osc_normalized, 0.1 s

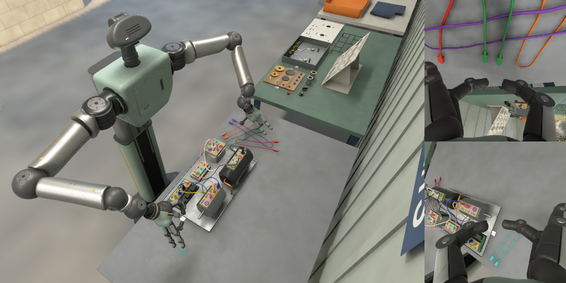R 521 -322 249, 40 49 -77, 42 -85 -32, 22, tips 0 -21 129, 23 101 131, 0 19 130, -23 103 129. L 453 489 59, 26 41 -88, -89 45 -6, 21, tips 0 20 129, 23 -101 131, 0 -18 131, -23 -103 129. Base. Camera 905 -640 1247, -38 54 -75, 84 55 -4

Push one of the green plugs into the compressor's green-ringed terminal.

[0.000, 0.000, 0.000, 0.000, 0.000, 0.000, 0.66, 0.000, 0.000, 0.000, 0.000, 0.000, 0.000, 0.000, 0.000, 0.000, 0.000, 0.000, 0.000, 0.007, 0.007, -0.013, 0.000, 0.000, 0.000, 0.67, 0.000, 0.000, 0.000, 0.000, 0.000, 0.000, 0.000, 0.000, 0.000, 0.000, 0.000, 0.000, 0.000, 0.000, 0.000]
